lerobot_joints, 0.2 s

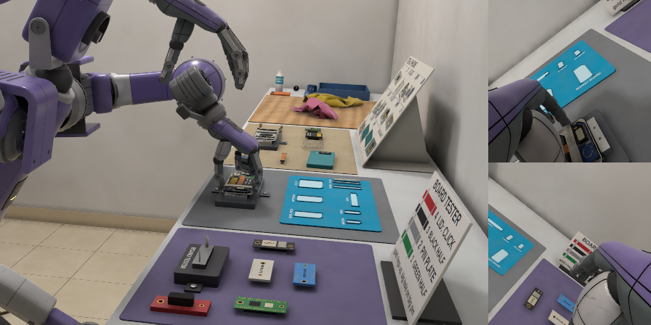R joints 28 130 51 112 -66 78 -129, 442 -199 282, 0 0 -100, 100 0 0, 96, tips 15 -12 123, 21 106 124, 4 106 125, -13 107 122. L joints 131 37 -84 127 60 -91 84, 493 49 36, 1 0 -100, -100 8 -1, 35, tips 15 -12 124, 15 -80 125, 6 -44 66, -10 -42 59. Torso joints 254. Base. Camera 554 -1121 396, -4 97 -26, 100 6 4
{"right_j1.pos": 27.8, "right_j2.pos": 130.1, "right_j3.pos": 51.4, "right_j4.pos": 112.3, "right_j5.pos": -65.9, "right_j6.pos": 78.4, "right_j7.pos": -129.4, "right_grip.pos": 100, "right_thumb_x.pos": 14.9, "right_thumb_y.pos": -12.0, "right_thumb_z.pos": 123.1, "right_index_x.pos": 21.1, "right_index_y.pos": 105.6, "right_index_z.pos": 124.2, "right_middle_x.pos": 3.9, "right_middle_y.pos": 106.3, "right_middle_z.pos": 125.3, "right_ring_x.pos": -12.6, "right_ring_y.pos": 106.7, "right_ring_z.pos": 121.6, "left_j1.pos": 131.2, "left_j2.pos": 37.4, "left_j3.pos": -84.3, "left_j4.pos": 127.4, "left_j5.pos": 60.2, "left_j6.pos": -91.2, "left_j7.pos": 84.1, "left_grip.pos": 36, "left_thumb_x.pos": 14.8, "left_thumb_y.pos": -12.4, "left_thumb_z.pos": 124.3, "left_index_x.pos": 15.1, "left_index_y.pos": -80.4, "left_index_z.pos": 125.4, "left_middle_x.pos": 6.2, "left_middle_y.pos": -43.9, "left_middle_z.pos": 65.9, "left_ring_x.pos": -9.9, "left_ring_y.pos": -41.6, "left_ring_z.pos": 59.1, "t1.pos": 253.6, "forward.pos": 0.0, "left.pos": 0.0, "turn_left.pos": 0.0}

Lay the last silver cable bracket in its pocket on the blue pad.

{"right_j1.pos": 27.8, "right_j2.pos": 130.1, "right_j3.pos": 51.4, "right_j4.pos": 112.2, "right_j5.pos": -65.9, "right_j6.pos": 78.4, "right_j7.pos": -129.4, "right_grip.pos": 100, "right_thumb_x.pos": 14.9, "right_thumb_y.pos": -12.0, "right_thumb_z.pos": 123.1, "right_index_x.pos": 21.1, "right_index_y.pos": 105.6, "right_index_z.pos": 124.3, "right_middle_x.pos": 3.9, "right_middle_y.pos": 106.3, "right_middle_z.pos": 125.3, "right_ring_x.pos": -12.6, "right_ring_y.pos": 106.7, "right_ring_z.pos": 121.6, "left_j1.pos": 131.1, "left_j2.pos": 37.5, "left_j3.pos": -84.4, "left_j4.pos": 127.6, "left_j5.pos": 59.8, "left_j6.pos": -91.2, "left_j7.pos": 84.2, "left_grip.pos": 20, "left_thumb_x.pos": 17.6, "left_thumb_y.pos": -46.8, "left_thumb_z.pos": 116.3, "left_index_x.pos": 18.8, "left_index_y.pos": -47.4, "left_index_z.pos": 116.3, "left_middle_x.pos": 6.2, "left_middle_y.pos": -44.9, "left_middle_z.pos": 64.7, "left_ring_x.pos": -9.9, "left_ring_y.pos": -43.2, "left_ring_z.pos": 56.7, "t1.pos": 253.5, "forward.pos": 0.0, "left.pos": 0.0, "turn_left.pos": 0.0}
